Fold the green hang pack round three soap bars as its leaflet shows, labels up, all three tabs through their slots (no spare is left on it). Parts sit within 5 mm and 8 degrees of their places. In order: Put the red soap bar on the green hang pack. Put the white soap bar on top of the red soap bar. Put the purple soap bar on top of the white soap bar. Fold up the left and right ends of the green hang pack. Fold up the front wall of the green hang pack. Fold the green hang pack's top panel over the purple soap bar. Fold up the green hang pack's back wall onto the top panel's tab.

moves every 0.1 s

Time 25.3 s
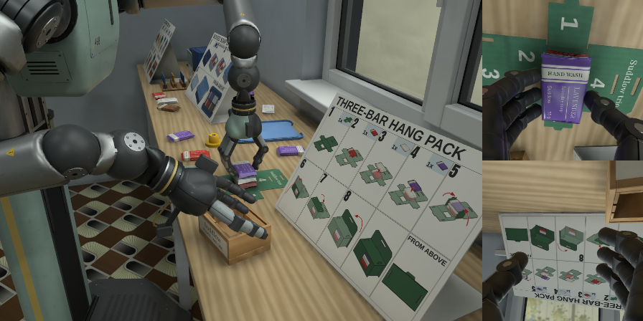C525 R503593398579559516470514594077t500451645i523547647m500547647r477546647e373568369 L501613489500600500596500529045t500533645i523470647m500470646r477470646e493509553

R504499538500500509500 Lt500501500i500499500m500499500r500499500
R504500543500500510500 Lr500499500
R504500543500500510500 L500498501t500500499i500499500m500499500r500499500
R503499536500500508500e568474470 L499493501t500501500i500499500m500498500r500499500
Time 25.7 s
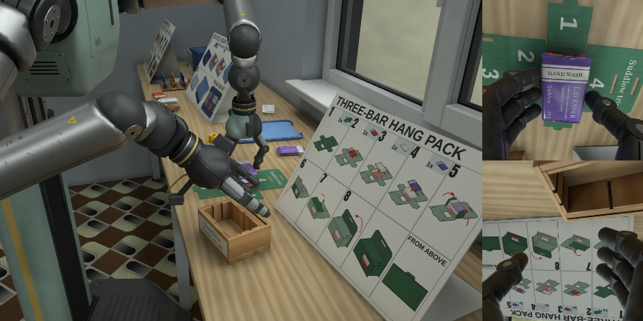C525 R505593415570570515469510595077t500451645i523547647m500547647r477546647e396565357 L501612489500600500596500529048t500534645i523468647m500468647r477468647e493509553

R502499527500500507500e561473477 L499488501t500505500i500495500m500495500r500495500
R500500524501500507500e557486492 L498486501t500508500i500492500m500492500r500492500
R501500525501500506500e555501506 L499487501t500510500i500489500m500490500r500489500
R502500526501499506500e553508516 L499488502500499500500t500511500i500489500m500489500r500489500
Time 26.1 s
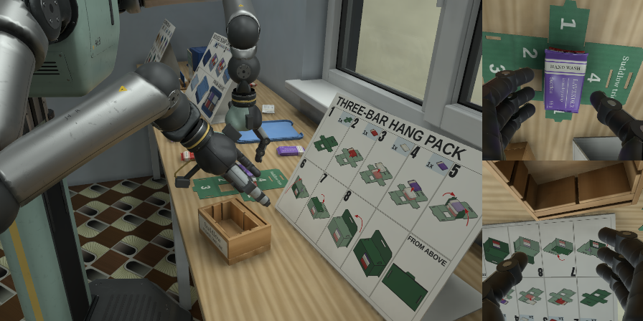C525 R506594425564576515469507595077t500451645i523547647m500547647r477546647e420558353 L501607489500600500596500530065t500542645i523459647m500459647r477459647e492506554

R503499525500499506500e552503516 L498491504499496500500r500492500
R502500524500500506500e551487509 L498493506499493500500
R502500524500500505500e550473504 L498494507500492501500
R502501522500500505500e546468504 L497494507500492501500
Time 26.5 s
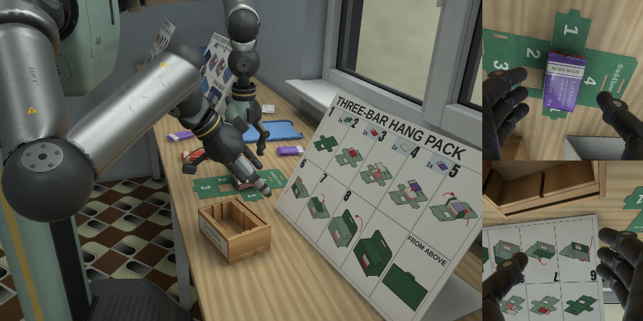C525 R507595435558580515469504595077t500451645i523546647m500547647r477546647e442554357 L501604491499600500592501539076t500548645i523454647m500454647r477454647e492504557

R501501521500500506500e544469507 L497494507499492500500e497496507
R501501521500500507500e542469511 L497495507499491500500e497492507
R501503520500499511500e540466513 L497497509499488501500e498492507
R502504518500499515500e536468516 L497498510499485501500e498496510
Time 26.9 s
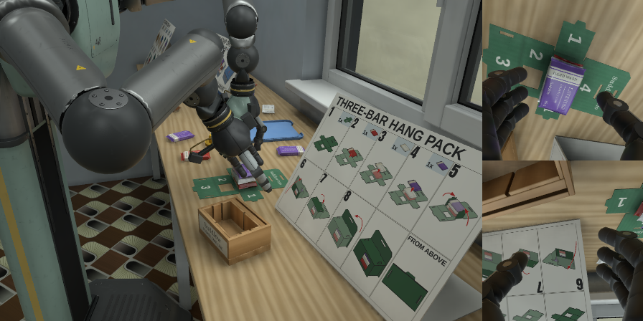C525 R508597443546587515468500595077t500451645i523547647m500547647r477546647e460540362 L500603494499600498585502553077t500548645i523454647m500453647r477454647e491501561

R503504517499500517500e534472520 L496498511499483502500
R503505519499500518500e532478525 L495499512499482502500
R504509523499500523500e533482531 L495500517498476502500
R505512526499500528500e534484538 L494500521498469502500
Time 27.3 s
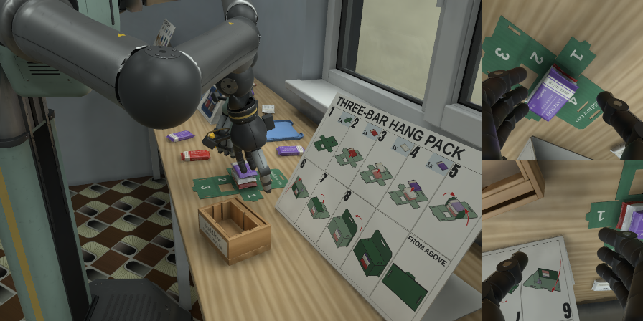C525 R509601452517597515470491595077t500451645i523547647m500547647r477546647e474530372 L498603500497600495562506578077t500548645i523454647m500453647r477454647e489503568

R504510523500500524500e528484535 L493501524498466502500
R502507516500500517500e519487526 L492501525497466501500
R500503508500500508500 L491500524497466500500
L491499523497466500500
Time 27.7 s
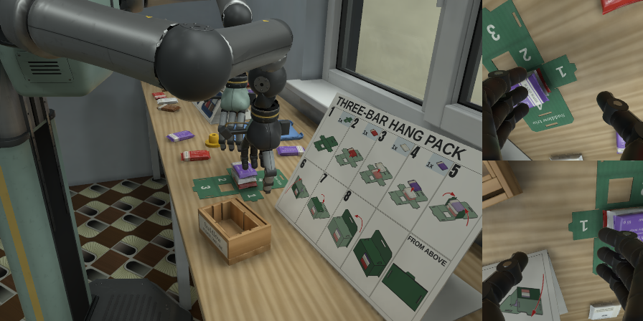C525 R510603458496599514473485595077t500451645i523547647m500547647r477546647e483525383 L495603510500599490516510598077t500548645i523454647m500453647r477454647e484506583

L492500521497467501500
R499499499 L493501520497470501500
L495500516498476500500e487501520
L496500510499485500500
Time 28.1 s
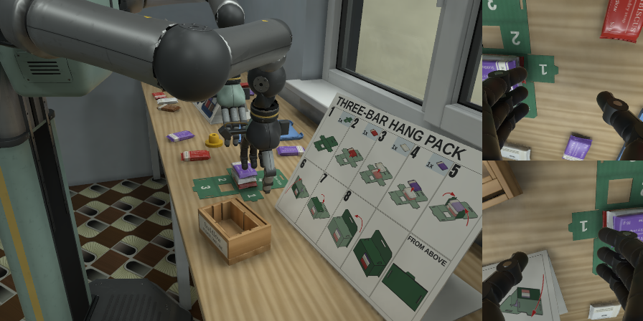C525 R510603458496599515473485595077t500451645i523547647m500547647r477546647e483525383 L493603518504599486476514596077t500548645i523454647m500453647r477454647e477509595

L498499504499492500500
hold
hold
L499500500
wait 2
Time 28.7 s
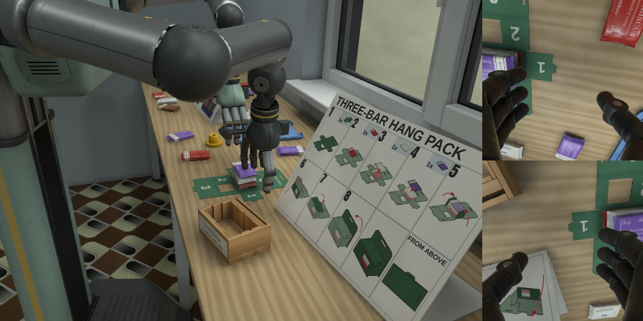C525 R510603458496599515473485595077t500451645i523546647m500547647r477546647e483525383 L493604519504599486472515595077t500548645i523454647m500453647r477454647e476509596

R499499499
R499500498
L499499499
hold
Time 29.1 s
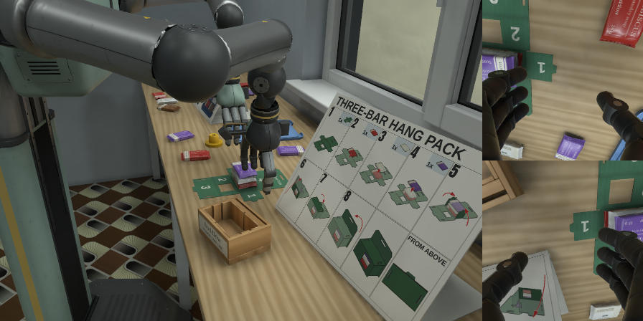C525 R510603458496599515473485595077t500451645i523546647m500547647r477546647e483525383 L493604519504599486472515595077t500548645i523454647m500453647r477454647e476509596

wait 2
Lt500496502i500501501m500501501r500501501
Lt500476506i500509505m500509505r500509505
Lt500452504i500522508m500524509r500524509
Lt500433493i500533507m500531507r500531507
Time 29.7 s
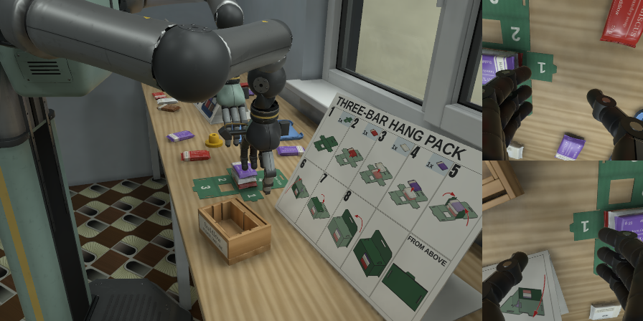C525 R510603458496599515473485595077t500451645i523547647m500547647r477546647e483525383 L493604518504599486472515595052t500530651i523461652m500461652r477461652e476509596

Lt500432480i500526504m500530503r500530503
Lt500450479
Lt500473485i500506500r500512499
Lt500482487i500503499m500510499r500507498
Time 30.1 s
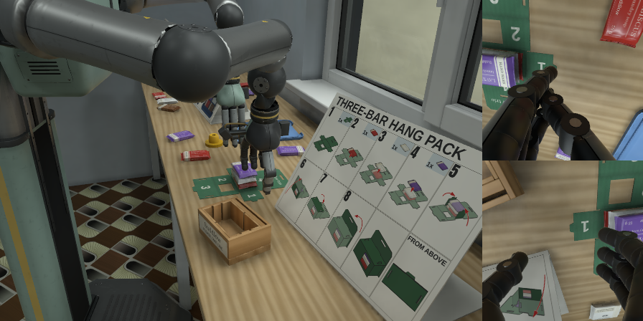C525 R510603458496599515473485595077t500451645i523546647m500547647r477546647e483525383 L493604519504599486472515595000t500481644i523485656m500471658r477489655e476509596

L499500500t500493494i500512491m500523491r500512490
Lt500507498i500507475m500524475r500504476
Lt500516500i500503460m500519458r500498461
L499499500t500519501i500492463m500514460r500488464
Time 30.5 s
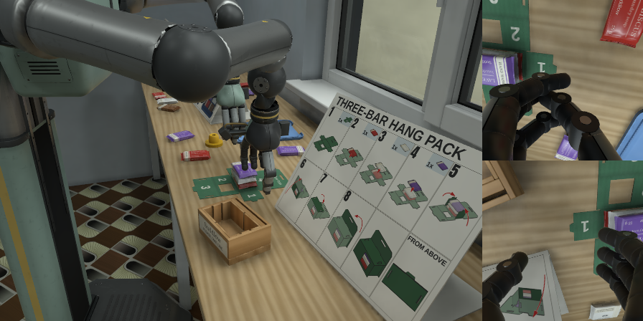C525 R510603458496599515473485595077t500451645i523547647m500547647r477546647e483525383 L493604519504599486472515595000t500483640i523499631m500473645r477501630e476509596

Lt500517504i500491481m500514468r500488479
Lt500505499i500494495m500504485
Lt500505499i500497497m500499497r500496498
Lm500500496
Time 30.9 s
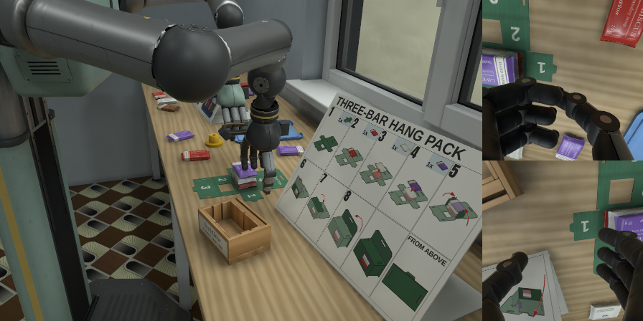C525 R510603458496599515473485595077t500451645i523546647m500547647r477546647e483525383 L493604519504599486472515595000t500497642i523490611m500486614r477489609e476509596

Rt500504502i500499501m500499501r500499501 Lt500504502m500501496
Rt500524506i500491505m500491505r500491505 Lm500501496
Rt500548504i500478508m500476509r500477508 Lm500501498
Rt500567493i500471508m500469507r500467507
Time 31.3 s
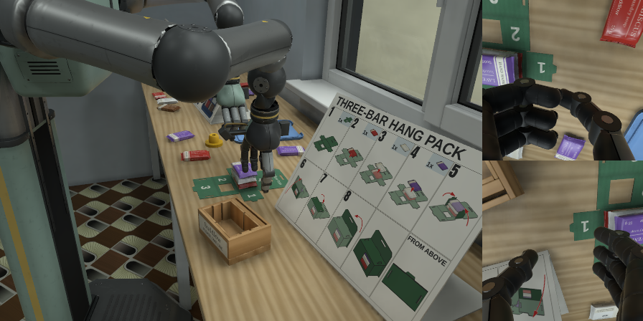C525 R510603458496599515473485595052t500470651i523539652m500539652r477539652e483525383 L493604519504599486472515595000t500501644i523489608m500487609r477489608e476509596

Rt500571478i500473504m500470503r500474504 Lt500499501
Rt500550478i500480501 Lm500501499
Rt500527485i500488499r500495500
Rt500512492i500492498m500490499r500498499
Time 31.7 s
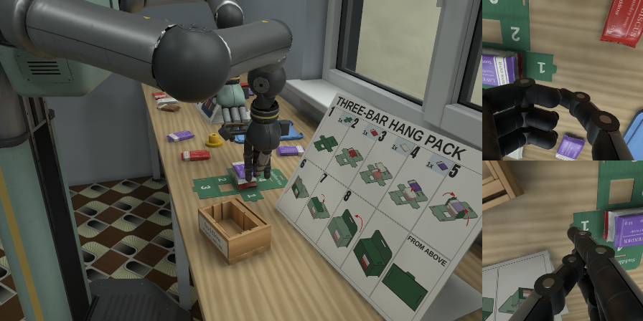C525 R510603458496599515473485595000t500519644i523513656m500529658r477515656e483525383 L493604519504599486472515595000t500501645i523489608m500488608r477489608e476509596

Rt500507494i500492492m500477491r500492492
Rt500493499i500495476m500477475r500492476
Rt500486499i500502460m500483458r500498460
Rt500481500i500508466m500487457r500505465
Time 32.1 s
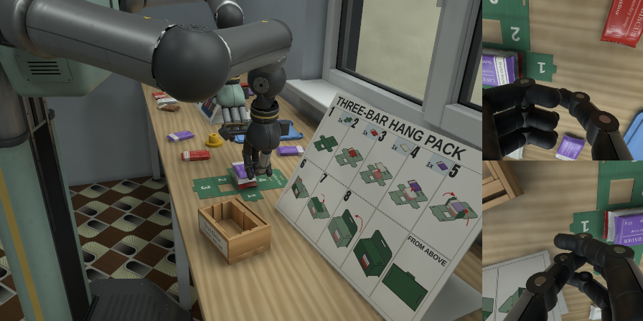C525 R510603458496599515473485595000t500517640i523501631m500527645r477502632e483525383 L493604519504599486472515595000t500500645i523489608m500488608r477489608e476509596

Rt500479505m500486466r500508478
Rt500491501
R499499500t500495501i500504497m500500495r500503497
Rt500500499i500502496r500502498
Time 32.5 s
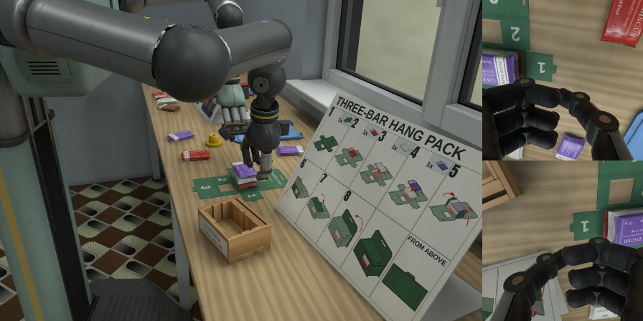C525 R510603458496599515473485595000t500500644i523510611m500513610r477510610e483525383 L493604519504599486472515595000t500500645i523489608m500488608r477489608e476509596

R498506502m500499498e502498503 L499507499
R496519504e504496506 L500520496
R496528505e505497508 L501530495
R496531505500500500500m500499500e504504509 L502532495500501500500
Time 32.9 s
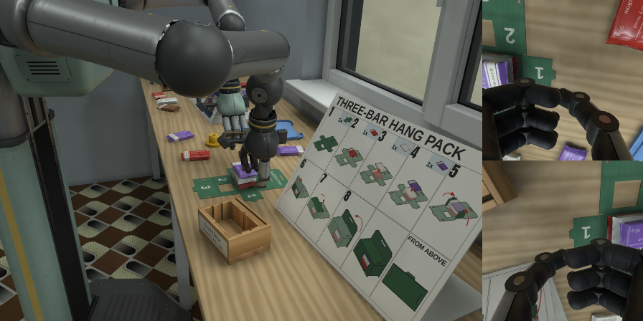C525 R509611459496599514473485595000t500499644i523511608m500512609r477511608e484524384 L493611517504599486472515595000t500500645i523489608m500488608r477489608e477514594

R496528504t500500501 L501529496
R497523502500500500500m500499500 L499523498
R498514500 L499515498
R499505500t500501500
